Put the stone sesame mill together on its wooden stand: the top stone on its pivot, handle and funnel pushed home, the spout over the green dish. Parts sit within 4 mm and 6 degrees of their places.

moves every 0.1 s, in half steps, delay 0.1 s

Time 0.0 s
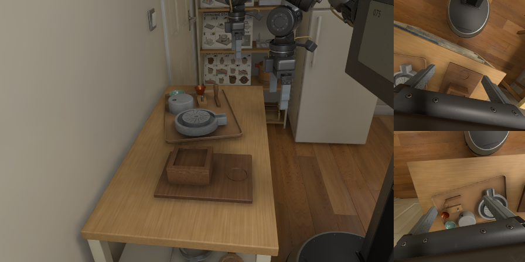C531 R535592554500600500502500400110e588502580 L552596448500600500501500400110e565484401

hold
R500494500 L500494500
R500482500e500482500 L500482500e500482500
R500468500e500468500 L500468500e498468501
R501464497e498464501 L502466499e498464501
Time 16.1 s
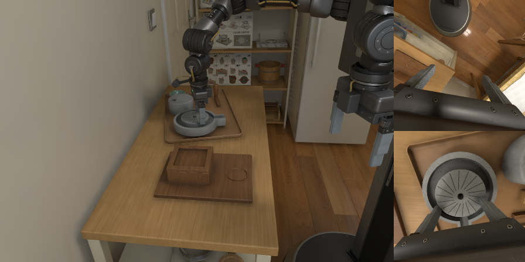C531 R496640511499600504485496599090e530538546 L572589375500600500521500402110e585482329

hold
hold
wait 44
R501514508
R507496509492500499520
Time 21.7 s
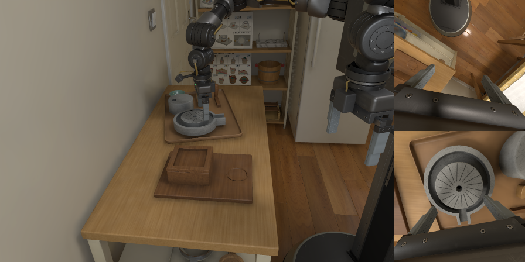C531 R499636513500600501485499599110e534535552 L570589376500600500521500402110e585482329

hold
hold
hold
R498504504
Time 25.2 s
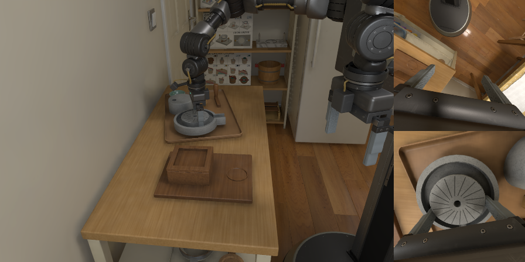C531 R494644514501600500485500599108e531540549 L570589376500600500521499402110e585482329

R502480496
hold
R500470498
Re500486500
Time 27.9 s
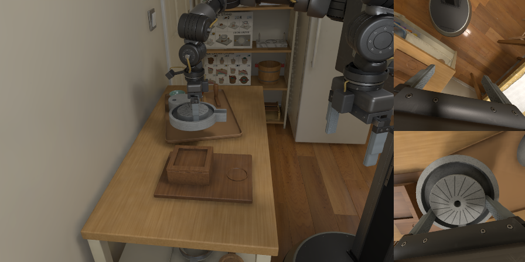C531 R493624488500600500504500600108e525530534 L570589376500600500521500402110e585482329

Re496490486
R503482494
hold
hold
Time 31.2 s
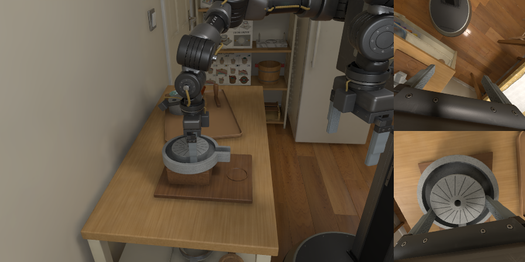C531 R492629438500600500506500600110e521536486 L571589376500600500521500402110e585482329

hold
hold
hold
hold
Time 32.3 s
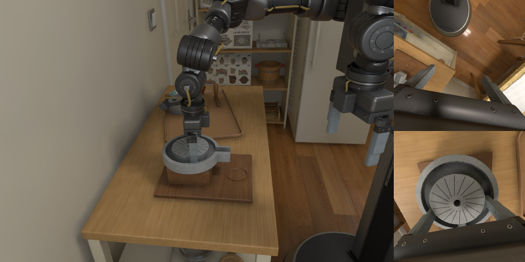C531 R492630438500600500506500600110e521536486 L571589376500600500521500402110e585482329

hold
hold
hold
R502484502
R504470502
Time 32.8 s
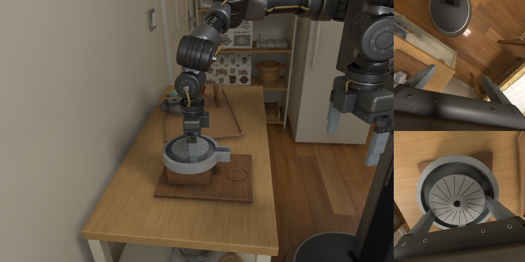C531 R492630438500600500506500600110e521536486 L570589376500600500521500402110e585482329

R506454501
R507452507500500500460
R506462540500500500460
R507480578500500500460
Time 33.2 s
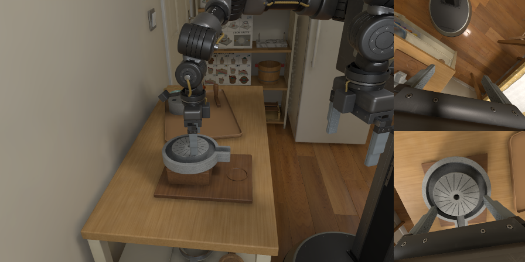C531 R493622440500600500506500600101e521531488 L570589376500600500521500402110e585482329

R507496614500500500466
R507506634
R510512644
R510512644e520494631
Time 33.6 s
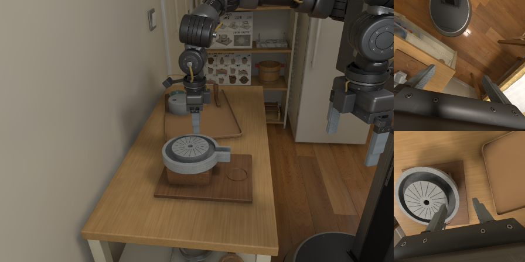C531 R494621462499600501506500600060e521529508 L570589376500600500521500402110e585482329

R510512642
R510510644
R510512644
R510512644
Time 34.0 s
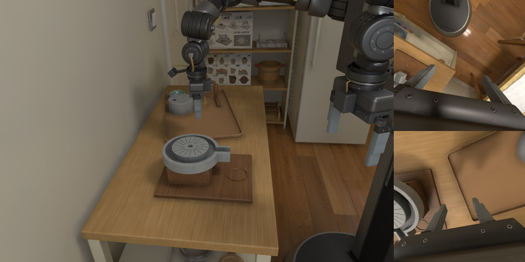C531 R495623491499600500506500600060e526529534 L571589376500600500521500402110e585482329

R510512644
R510512642e557504596
R508512642e558504586
R508512642e559504578
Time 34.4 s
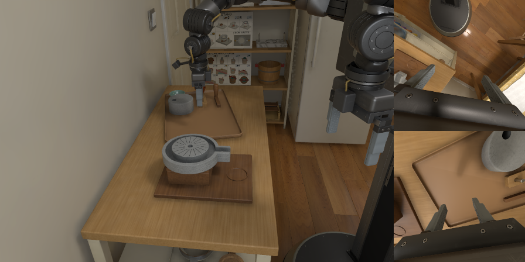C531 R497626520499600500506500600060e536530555 L570589376500600500521500402110e585482329

R510512642
R508512642
R508516632e550524553
R507518620
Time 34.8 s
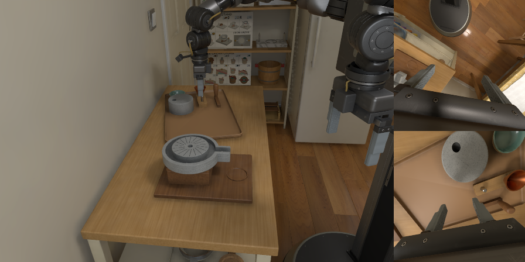C531 R498629548500600500506500600060e547532569 L570589376500600500521500402110e585482329

R506524588
R502526554
R503520524
hold
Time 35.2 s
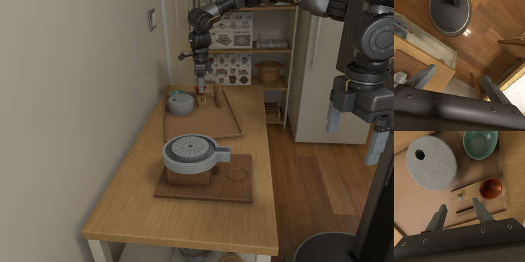C531 R499634564500600500506500600060e553536575 L571589376500600500521500402110e585482329

hold
hold
hold
R498520498500502500470
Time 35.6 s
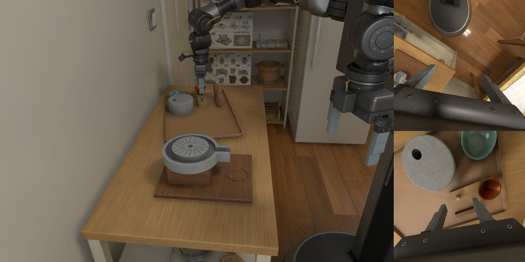C531 R499634564500600501506499600060e553537575 L571589376500600500521500402110e585482329

R498538496e491528495
R500550498
R500544500
R500534500498500500500
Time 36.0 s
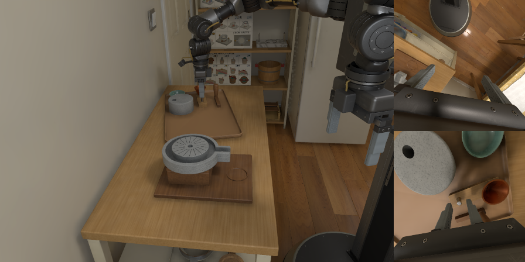C531 R499641564500600501507499600030e552541574 L570589376500600500521500402110e585482329

R500522498
hold
hold
hold
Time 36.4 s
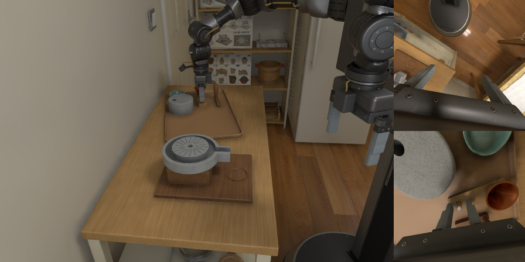C531 R499645564500600500507500600030e551544573 L571589376500600500521500402110e585482329

R500500500500500500470
hold
hold
hold
hold
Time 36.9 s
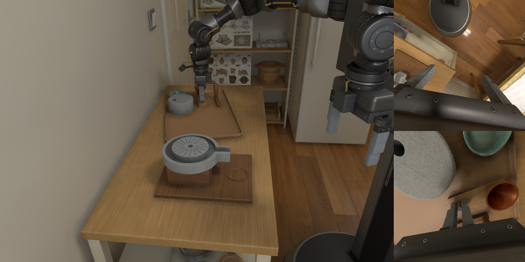C531 R499645564500600500507500600011e551544573 L570589376500600500521500402110e585482329

hold
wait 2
R500482500
R500466500
R500452500
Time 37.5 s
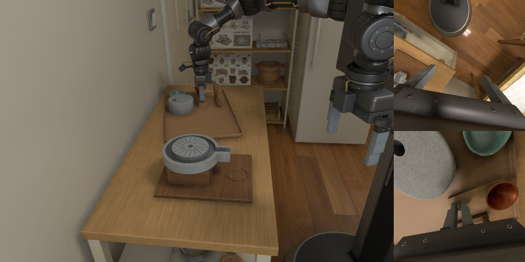C531 R499644564500600500507500600010e551543574 L570589376500600500521500402110e585482329

R501450494
R498454464
R494462430
R489470399
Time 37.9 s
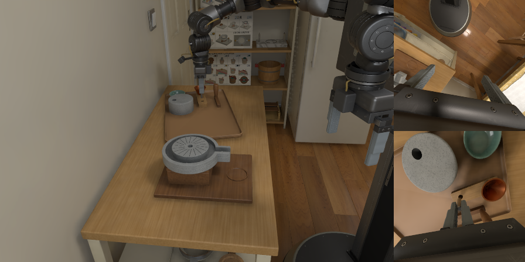C531 R499635561500600500507500600010e552539575 L571589376500600500521500402110e585482329

R489474381
R488476373e450482447
R488476369
R488476369
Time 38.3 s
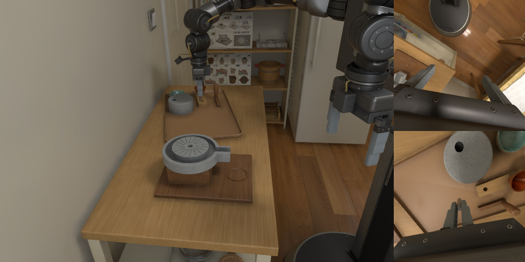C531 R497630539500600500507500600010e545536568 L570589376500600500521500402110e585482329

R490476368
R490476368
R488476369e448472409
R488476369e451466403
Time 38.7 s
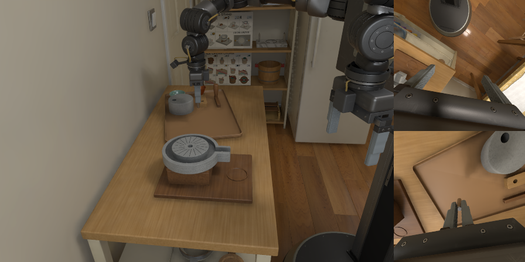C531 R495625513500600500507500600010e534534554 L570589376500600500521500402110e585482329

R488476369e454474394
R488476369e460488396
R487476369e468478389
R488476369e475470384
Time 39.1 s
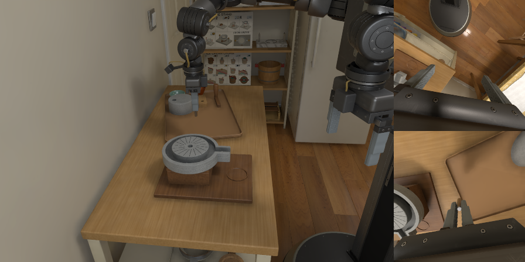C531 R492620487500600500507500600010e525529533 L570589376500600500521500402110e585482329

R488476371e481478379
R488476371e487490381
R488480375e495494382
R489484384
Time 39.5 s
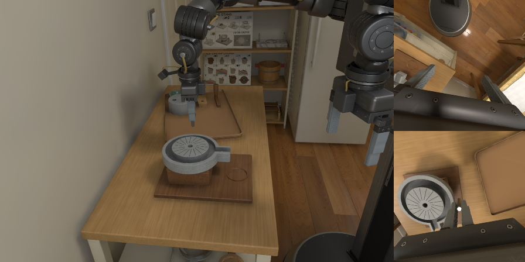C531 R490616461500600500507500600010e521525509 L570589376500600500521500402110e585482329

R491492400
R494506430
R495518458
R498516482
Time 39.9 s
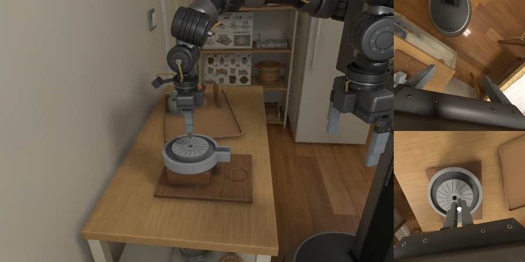C531 R488614441500600500507500600010e522525488 L570589376500600500521500402110e585482329

hold
hold
hold
hold
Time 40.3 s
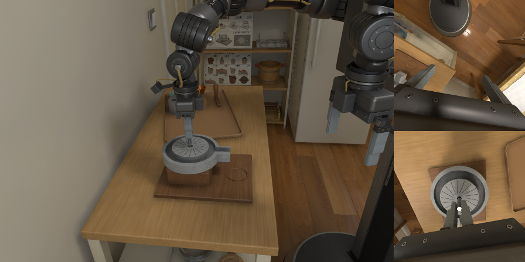C531 R488616438500600500507500600010e522527486 L570589376500600500521500402110e585482329

R500502500
R500504500
R500508502
R502510500
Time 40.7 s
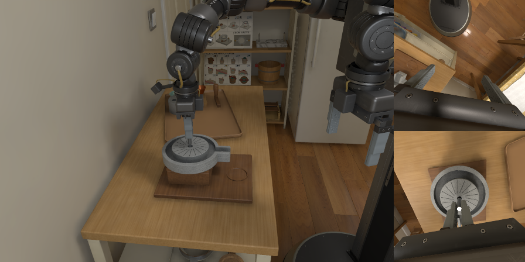C531 R488617438500600500507500600010e522528486 L570589376500600500521500402110e585482329

R502512500
R500512500
R500512500
R500512500
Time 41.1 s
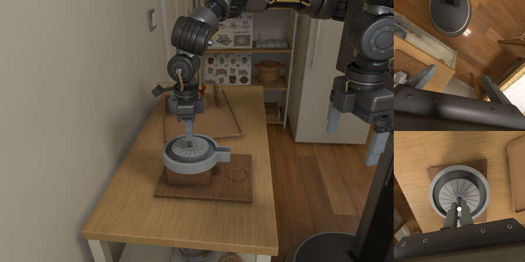C531 R488619438500600500507500600010e522529486 L570589376500600500521500402110e585482329

R500512500
R500512500
R500512500
R500512500
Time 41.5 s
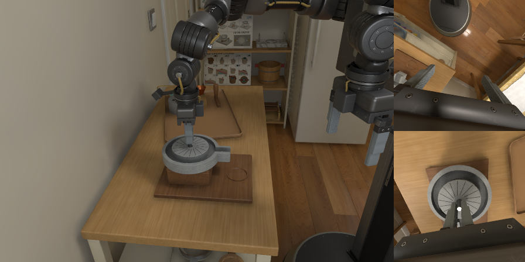C531 R488621438500600500507500600010e522531485 L570589376500600500521500402110e585482329

R500512500
R502510500
hold
hold
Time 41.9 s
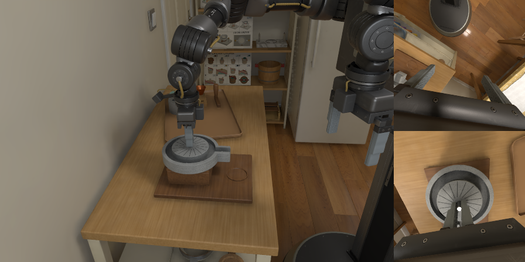C531 R488624438500600500507500600010e522532485 L570589376500600500521500402110e585482329

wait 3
R500502502
hold
hold
R500502500500498500520
hold
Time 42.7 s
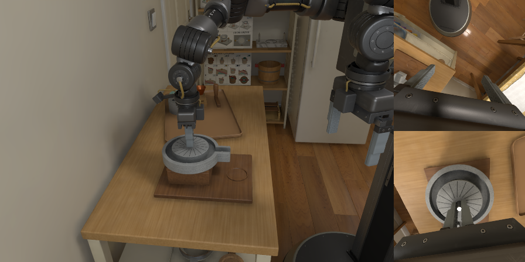C531 R488624438500600500507500600010e522532485 L571589376500600500521500402110e585482329

R498502500500500500500
hold
R500500500
hold
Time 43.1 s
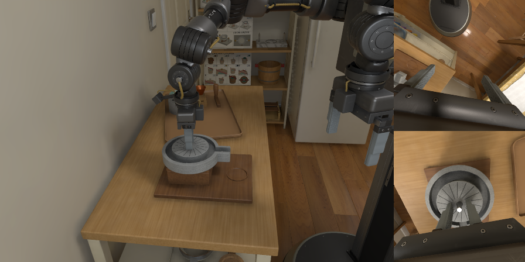C531 R488624438500600499506501600030e522533485 L570589376500600500521500402110e585482329

hold
hold
R500486500
R500474500
R500462500
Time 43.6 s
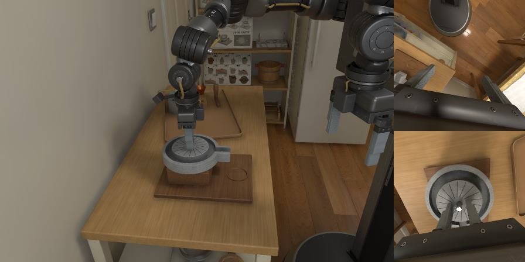C531 R488623438500600500506500600030e522532485 L570589376500600500521500402110e585482329

R501458506500500500540
R500458532500500500540
R497466565500500500540
R495484599500500500540
